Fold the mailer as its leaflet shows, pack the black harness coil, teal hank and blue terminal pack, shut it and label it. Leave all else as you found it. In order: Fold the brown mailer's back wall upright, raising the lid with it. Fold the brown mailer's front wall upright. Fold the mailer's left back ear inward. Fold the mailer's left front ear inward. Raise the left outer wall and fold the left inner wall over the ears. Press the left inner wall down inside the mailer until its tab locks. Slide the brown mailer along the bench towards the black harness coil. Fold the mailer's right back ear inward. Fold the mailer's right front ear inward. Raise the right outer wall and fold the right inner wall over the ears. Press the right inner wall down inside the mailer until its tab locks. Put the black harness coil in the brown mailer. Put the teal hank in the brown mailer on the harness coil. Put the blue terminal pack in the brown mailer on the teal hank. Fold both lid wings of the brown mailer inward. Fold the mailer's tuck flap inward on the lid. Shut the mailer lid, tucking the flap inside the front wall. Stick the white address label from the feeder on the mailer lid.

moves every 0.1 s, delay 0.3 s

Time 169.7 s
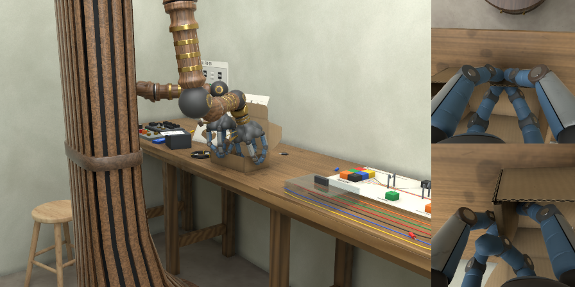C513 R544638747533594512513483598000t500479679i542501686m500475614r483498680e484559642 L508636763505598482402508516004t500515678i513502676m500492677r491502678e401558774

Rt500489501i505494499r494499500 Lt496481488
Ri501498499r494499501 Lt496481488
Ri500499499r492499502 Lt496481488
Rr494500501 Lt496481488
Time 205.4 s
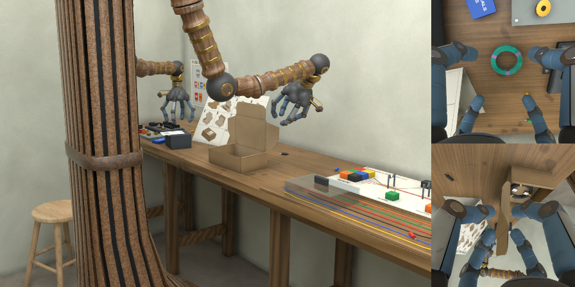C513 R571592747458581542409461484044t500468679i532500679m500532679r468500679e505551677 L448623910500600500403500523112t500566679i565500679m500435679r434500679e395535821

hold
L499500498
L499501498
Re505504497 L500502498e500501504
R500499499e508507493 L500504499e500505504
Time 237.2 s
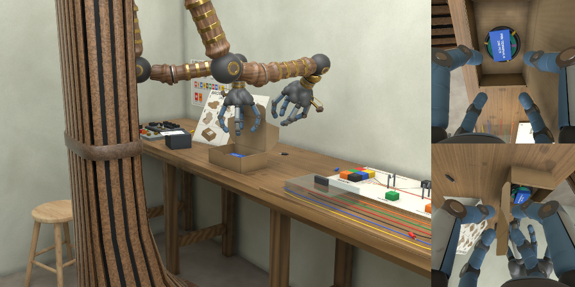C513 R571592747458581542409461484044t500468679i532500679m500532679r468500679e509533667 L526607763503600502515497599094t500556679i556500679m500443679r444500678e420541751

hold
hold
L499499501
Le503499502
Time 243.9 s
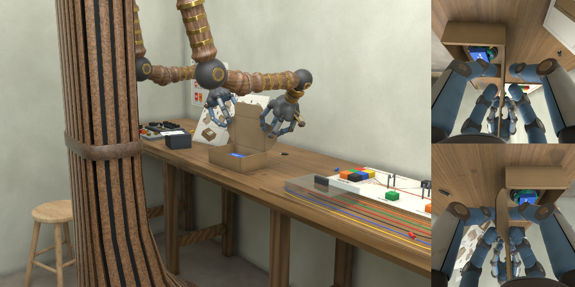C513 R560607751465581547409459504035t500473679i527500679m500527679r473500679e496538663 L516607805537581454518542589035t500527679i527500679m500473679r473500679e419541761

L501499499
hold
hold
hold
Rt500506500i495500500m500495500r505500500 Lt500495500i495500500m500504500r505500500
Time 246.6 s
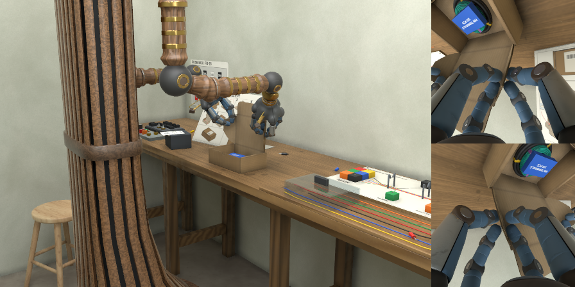C513 R552606751503578562483439578020t500480678i519500678m501520678r482500678e465542648 L517606798561578485430561537016t500518677i515500677m503483677r485500676e388540751

R492501506504523511500i499500500r502500499 L505500491489477500500t500502501i502500501m497499501r498500501
R493500507504523512500m500498499 L505500492488478499500i502500501m497499501r498500501
R494500507504522513500m499499499r500500499 L505500493487479499500i502500501r498500501
R494500507505521513500t500500499i501500500m499500500r499500500 L505500493486480499500
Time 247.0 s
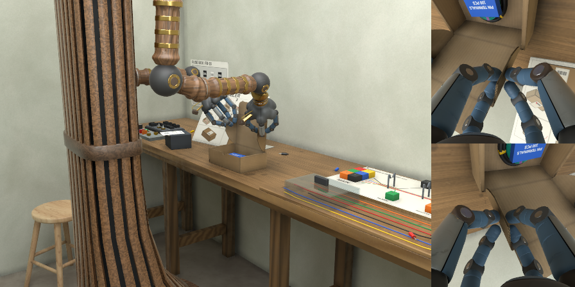C513 R550606753513577562516436576019t500481678i519500677m500520678r481500678e458541645 L518607796563577494423564505017t500518678i517500677m503481678r483500677e384539747

R494500507505521513500 L505500493486479498500m498501499
R495500505504516511500t500499500m497500500r499500501 L503500494489484499500m497501499
R497500502502508505500i500499500 L501500496494493499500
Rt500501500i499499499 L500500499498498499500
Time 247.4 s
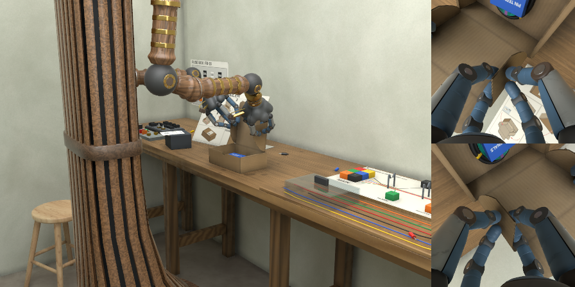C513 R547606757520576562556439557021t500481678i520501678m503521679r482500677e455541645 L521607793565576501430561464022t500519678i520499679m504477679r481500678e384539744

Rm496498499 L500500499
hold
R500500498500494498500i499499500 L498500500502505500500
R501500495499484492500m496498499 L496500502508515499500m495503499
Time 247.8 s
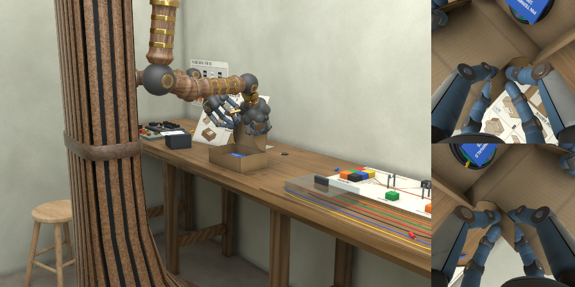C513 R547606757521576561562441552022t500481678i521501678m504522679r481500678e454540645 L521607792565576502432559457024t500519678i520499679m505476680r481500678e384539743

R502500494498478488500 L494500503512521499500
R503500493497477486500 L494500504514523499500t500501500i500501499r499500500
R502499492497477486500 L494499504514524499500
R501499492498476487500 L493499503514524499500t500499500
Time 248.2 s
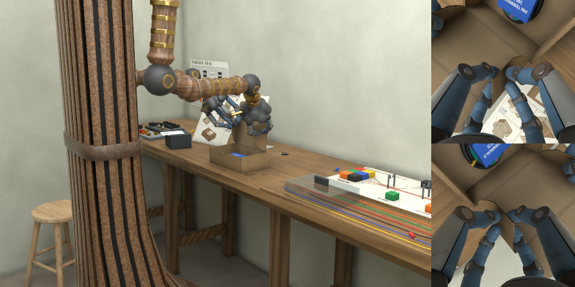C513 R547607755516576564538436567021t500481678i520501678m500522679r481500678e456541645 L519607793565575496425564483023t500520678i519500679m501477679r481500678e383539745

R502499493498476487500t500498500i501499500r498500500 L493499503513524499500t500500501i501500501r498500501
R504500493499476488500t500497501 L494499504512524498500i501500501
R505500493500475489500t500498501 L496500505511524497500
R505500494500474490500t500499501r499500501 L496500507510525496500t500501500
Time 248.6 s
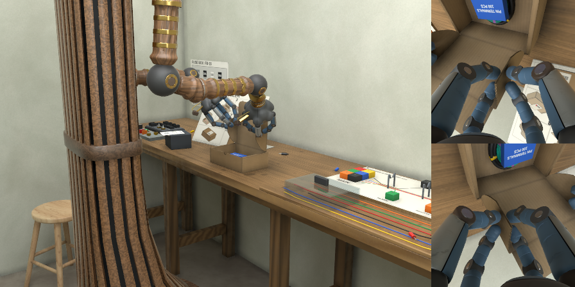C513 R548607753509576565503435576020t500481678i520500678m500521679r481499678e459541644 L517607795564576489427565520022t500520679i520500678m500479679r480500678e383539749

R506498494501476491500 L495498507509524496500
R506495491501479492500 L493495508507522497500
R505489487501484494500 L490490508505517498500
R504483483501491497500 L485483508503509499500t500499500
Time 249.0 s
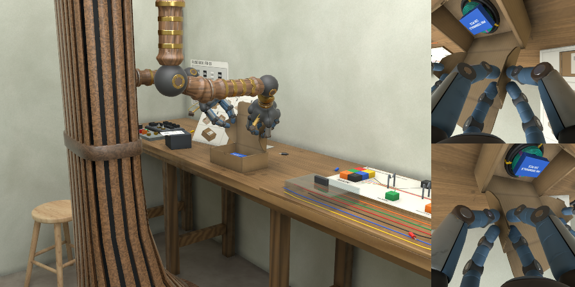C513 R550606750494575566461438568023t500479679i521500678m500521679r479499679e466542647 L515606798562575475447563557023t500521679i521500679m500479679r479500679e387540753

R504481481500497501500 L483480508500503500500
R504483482499500506500 L484483509495499502500
R508490487499503513500 L490491511488496505500
R512501494498506520500 L497501513481494508500
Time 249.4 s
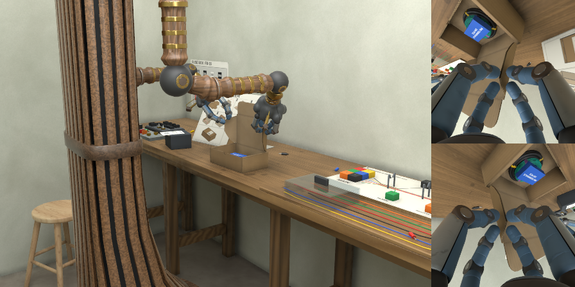C513 R552600743489575566451439562023t500479679i521500679m500521679r479500679e468542647 L510600801560575470456562565022t500521679i521500679m500479679r479500679e389540754

R515508499497508526500 L503508514476492510500
R515512501496509529500 L506512513473491511500
R514514500496509530500 L506514512471491511500
R513514500497509530500 L504514512471491511500
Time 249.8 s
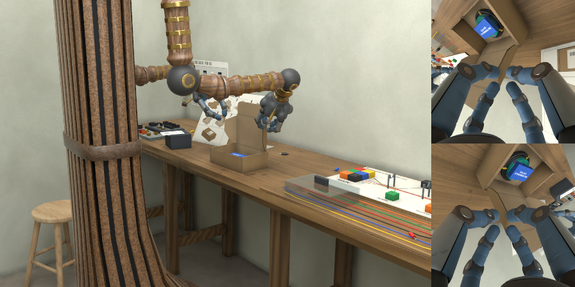C513 R557600740471570566481428567023t500479679i521500679m500521679r479500679e479541653 L507600807554570453442571539022t500520679i521500679m500479679r479500679e402541757

R512513500497509529500 L503513511473491512500
R511512500497509527500 L504513510475491511500
R509510500497508523500 L504510509479493509500
R504505500498504512500 L502505505489497506500
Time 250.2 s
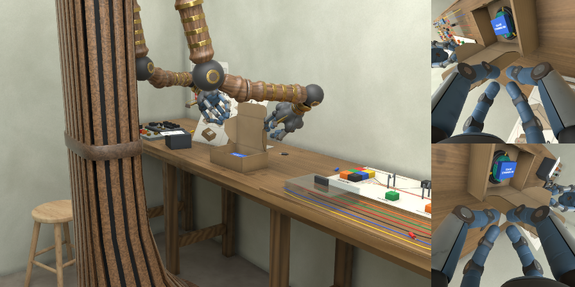C513 R562606741451554569524432569023t500479679i521500679m500521679r479500679e499538661 L510606812552553433427568497022t500520679i521500679m500479679r479500679e427539767

hold
L498499498501500501500
L498498498
hold
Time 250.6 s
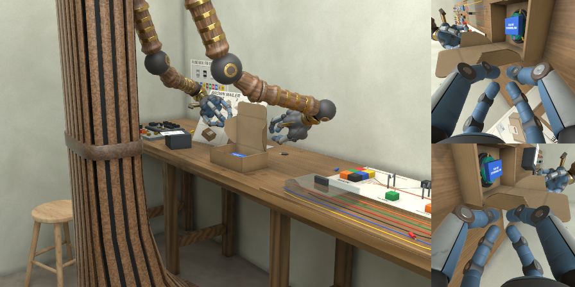C513 R564608741447546571538438569023t500479679i521500679m500521679r479500679e509534664 L511608814552546428423561484022t500520679i521500679m500479679r479500679e437535775

hold
R501500501
R500500501
hold
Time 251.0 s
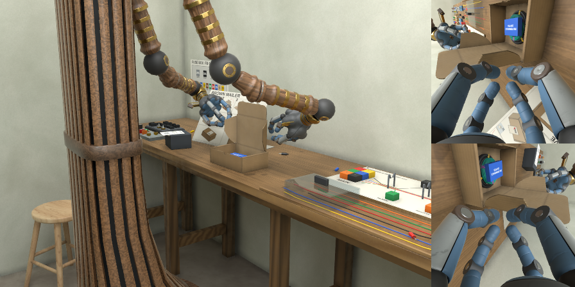C513 R564608741447547571538438569023t500479679i521500679m500521679r479500679e509534664 L511608813552547428423561484022t500520679i521500679m500479679r479500679e437535775

R498499499500500500500
hold
Ri501500500m500501500r499500499 Lt500501500i501500500
R499499503t500496499i505500500m500505500r495500499 L504499497500500499500t500505500i505500500m500496500r495500500
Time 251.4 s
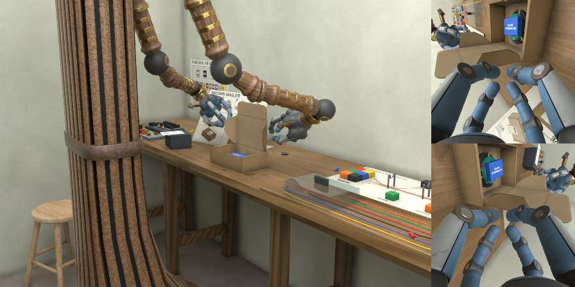C513 R564608741447547571538438569023t500479679i521500679m500521679r479500679e509534664 L511608813552547428423561484022t500520679i521500679m500479679r479500679e437536775

R498499508501500499500r495500500 L510499494501500498500
R495499510 L511499491m500496500
R492499510 L509499489
R490499512 L508499487
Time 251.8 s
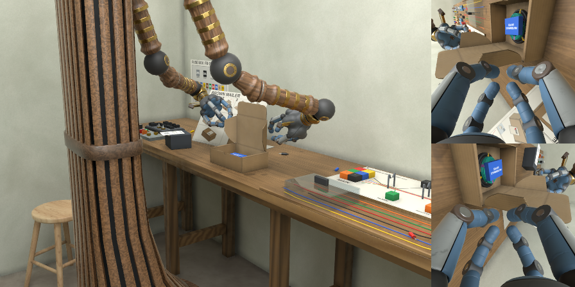C513 R564608743447547571537438569029t500476678i524500678m500524678r476500678e509534664 L513608812552546428423562485028t500524679i524500679m500476679r476500679e437536774

R488499514 L509499485
R487499515 L511499484
R487499515 L512499483
R487499515 L512499483
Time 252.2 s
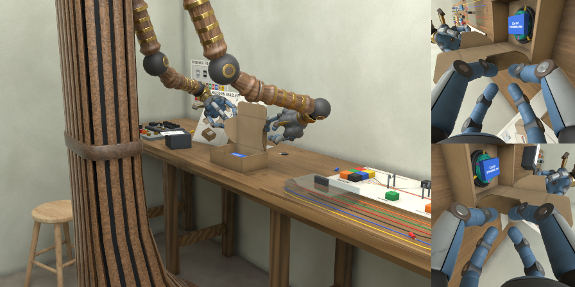C513 R559608750447547571537438569031t500475678i526499678m500526679r474500679e506535665 L518608806552547429423563485031t500525679i525500679m500474679r474500679e435537771

R486500516 L512499482i503499501
R486500516i503502502 L513500482
R486499515i504503503 L513500481i506497503
R490499510i504504503 L508499487
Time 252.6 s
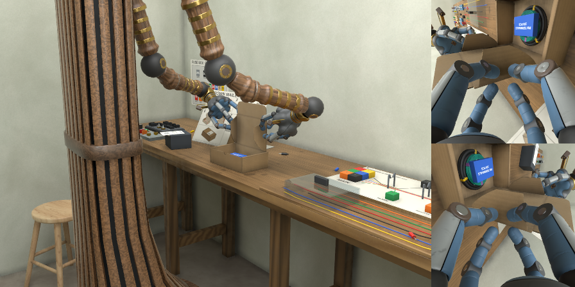C513 R555608756447547571537438569032t500475678i523498677m499526679r474500679e503535666 L523608800552547429423563485032t500525679i522502677m500474679r474500679e434538768

Ri503503502 L502499494i503496502
Ri502503501m502499500
Rr501500500 L500499499
Ri498502500m502500500 Lt500498500i499498500r502500500
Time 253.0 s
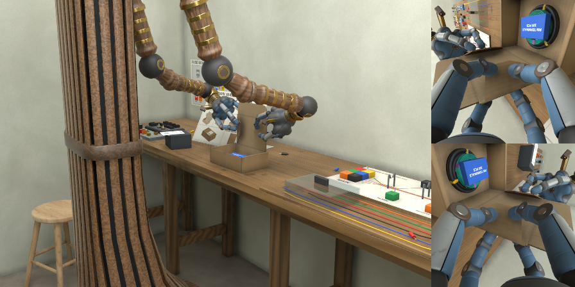C513 R551608760447547571537438569032t500475678i527499680m499526679r474500679e501536667 L526608795552547429423563485032t500525679i527501680m499474679r474500679e432538765

R500499500t500504501i493501499m501500500 Lt500494500i498499499r506500500
R500499501i495501499 L501499500i498500499
R500499501t500505500i498500498 Lt500499499i495500498m501502499r503500498
R501500501t500501499i494500498m500497499r503500499 L501499500t500495496i486500494m501510495r510500494
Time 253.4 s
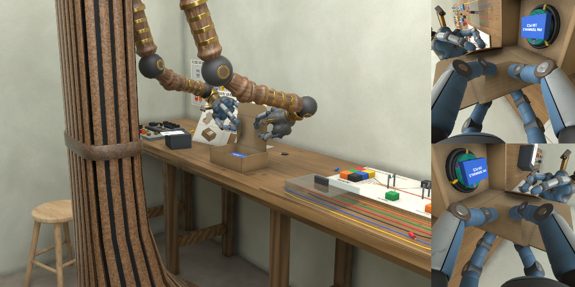C513 R552608760447547571537437569031t500475679i527500680m500526679r474500679e502536667 L526608795552546429424563485029t500523679i528500680m499474679r475500680e432538766

Rt500506496i486501494m500489495r512500495 L501499501t500490493i478499489m500519490r518501489
R501499500t500512493i476501488m500479489r521500489 Lt500484490i473499484m500526485r525501484
Rt500518489i470501481m501472483r528500482 Lt500485490i477499485m501523485r524501484
Rt500512492i478501485m501479487r521499486 L499499500i483498489m502517490r520501487
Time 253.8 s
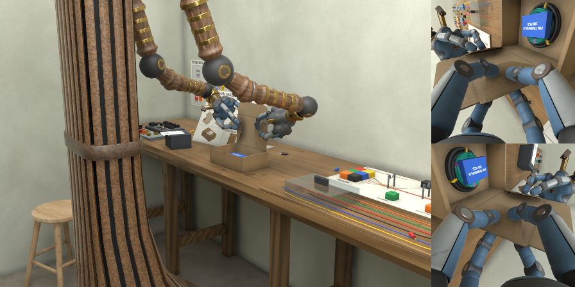C513 R552608761447547571537437569019t500483676i519499678m499521677r479500677e502536668 L527608795552546429424563485011t500515675i514501674m499484674r486499674e434538766

Rt500509494i483502488m502486491r515498490 Lt500487492r519502487
R500499499i483503489m502487492r514498492 Li484496489r519503487
R500499499t500508495i485502490m502488493r512498492 Lt500488493i485497491m502514491r517503489
R499499498t500504498i493501496m501495497r506499497 L498499499t500495497i493498496m501507496r508501495
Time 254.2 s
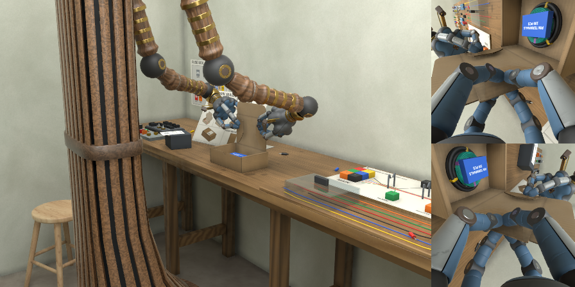C513 R552608761447547571537437569006t500487674i512498674m498513673r487501673e503535668 L528608795552546428424563485007t500513674i513503673m499487673r487498674e434538766

R498499497t500499500i501500500m500500499r500500499 L497499499t500501500i501500500m500500499r499500500
R497499497m500501500r499500500 L496499498m500499500
R497499497t500498500i501500500m500501500r499500500 L496499498t500502500i502500500m500499500r499500500
Ri502501500m500502500r498499500 L497499498i502500500m500498500r499501500
R498499497t500497500i504501500m501503500r497499500 L497499498t500504500i504499500m501497500r497501500
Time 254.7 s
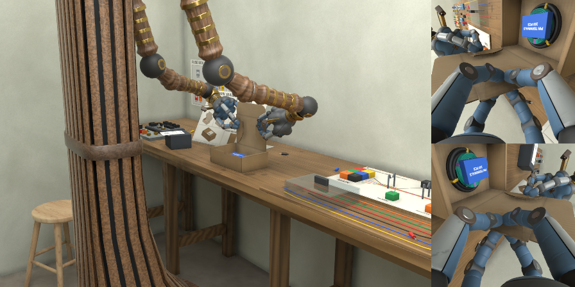C513 R552608761447547571537437569010t500485675i514497675m498515674r484502674e502536667 L527608795552547429424563485011t500515675i514504674m498485673r485497674e433538766

R499499496t500487502i516503502m502515502r485498502 L496499499t500515502i515497503m502485503r485503502
R500499494t500480504i527504503m503525504r475497504 L495499501t500523503i526495504m503474504r475503503
R502499491t500477503i534505502m502529504r468497503 L493499505t500523503i534495504m503466504r467504503
R505499489t500479502i535504500m501522503r477499502 L491499508t500518502i535496502m501474502r474502502
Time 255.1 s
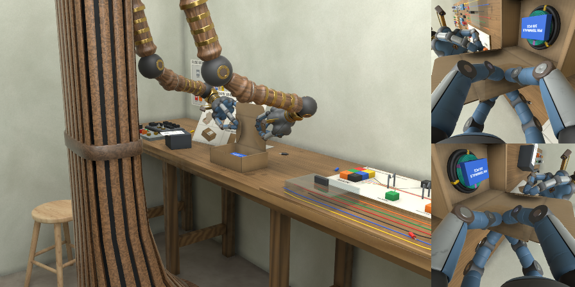C513 R552608760448547571537437569029t500476676i524497676m499525675r475502675e501536667 L525608795552547429424563485031t500526676i524503675m499475675r476498676e432538765

R508499486t500486501i528503499m500511501r490500501 L489499511t500511501i528497500m500490501r488500501
R510500484i506500501 L487499513i507500501r499499501
R512500482i492498502 L485499517i492501501m500503501
R515499479i488498502 L484500519i488502501
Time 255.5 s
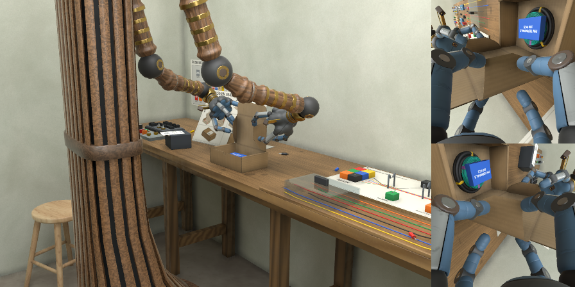C513 R554608755448547571537437568077t500453679i559502677m500549679r450500678e502536665 L522608799553546429424563485080t500548679i559498678m500448678r448501678e432538767

R517499477i492499501 L482500522i491501500
R517499476 L481499523
R511499482i498500500 L486499516
R505499492
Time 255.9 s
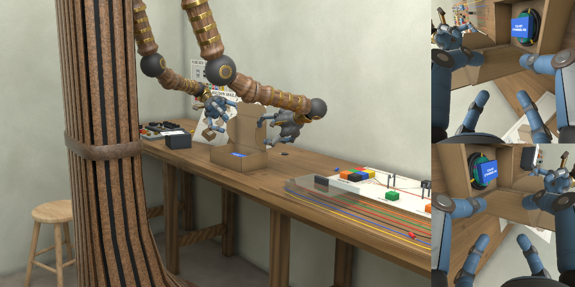C513 R560608746448547571537437568080t500451679i552500679m500550679r450500679e506535664 L515608808553546429424563484080t500550679i552500679m500450679r450500679e434537771

hold
hold
L499499499
hold
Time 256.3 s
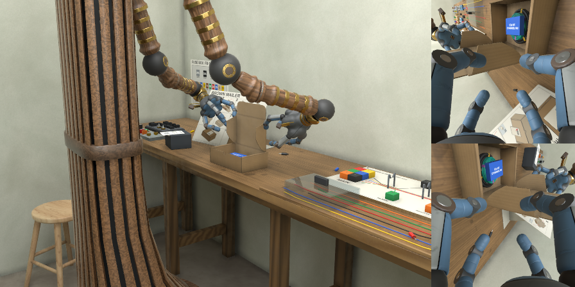C513 R564608741448547571537437568080t500451679i550500679m500550679r450500679e508534664 L512608812553546429424563485080t500550679i550500679m500450679r450500679e435536774

hold
R498499500
hold
hold
hold
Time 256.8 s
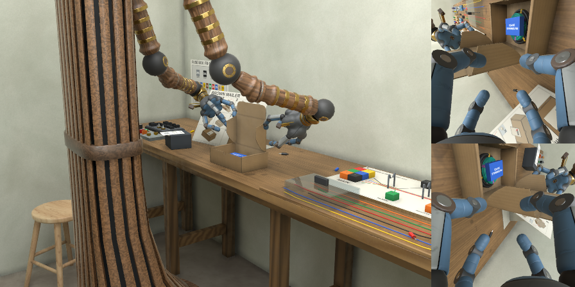C513 R563608742447547571537438569080t500451679i550500679m500550679r450500679e508534664 L512608812552546429424563485080t500550679i550500679m500450679r450500679e435536774

R498487504496501495500 L493507491503499503500t500496500i496500500m500505500r504500500
R496474509493502490500 L487514484507497505500t500491500i491500500m500510500r510500500
R493469511492502489500 L483516480508496505500t500488500i488500500m500513500r513500500
R492468511492503489500 L482516479508497505500t500488500i488500500m500513500r513500500
R492463515490503487500 L485518474508500506500t500488500i488500500m500513500r513500500
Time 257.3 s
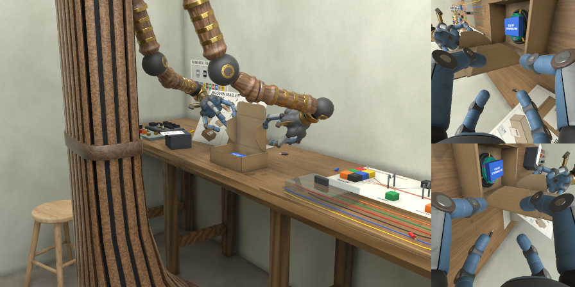C513 R563603744452555569534439572080t500451679i550500679m500550679r450500679e501537662 L510612809552552432421560487071t500545679i546500679m500455679r454500679e429538769

R493459518488503485500 L489520468508503507500t500495500i490500500m500507499r506500499
R492455521487503483500 L492517471507503506500t500495500i494500500m500505499r506500499
R490452523486503481500 L494512478505502504500t500498500i498500499m500504499
R486456528485504480500 L495506487503501502500t500494498i494500497m500509497r509500497
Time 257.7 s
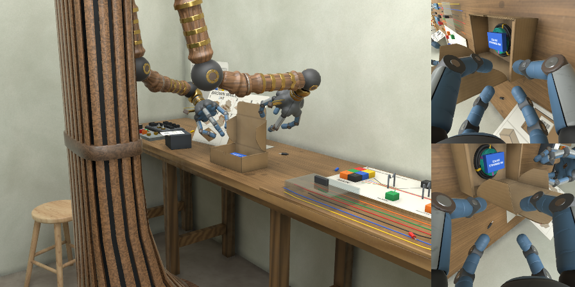C513 R561588750469574560525446580080t500451679i550500679m500550679r450500679e490539660 L503621798546565440416554494042t500531679i532500679m500469679r469500679e412541760

R483465534486504480500 L497502495t500499499i497500499m500502499r502500499
R480478541487504479500 Lt500496499i493500498m500505498r505500498
R477490547488504479500 Lt500502502i502500502m500496502r497500502
R475498547490504481500 Lt500502501r497500502
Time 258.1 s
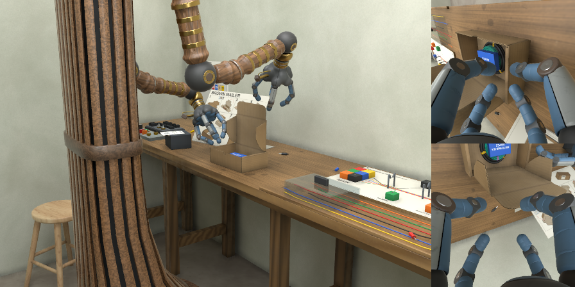C513 R556570762497591541516460590080t500451679i550500679m500550679r450500679e488539664 L501624792542570443414550498031t500527678i527500677m500476677r475500677e406542758

R477502543491503482500 Lt500502501
R484502529494502487500
R493501511
L500503498
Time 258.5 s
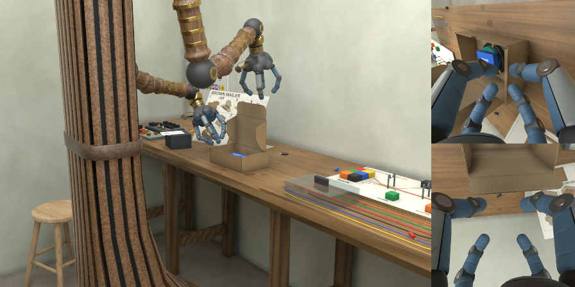C513 R549567780523594526513470595080t500451679i550500679m500550679r450500679e489537675 L501624792542570443414551498036t500528679i527500679m500473679r473500679e406542758

L500509498
L500513498
L500514499
L499515500
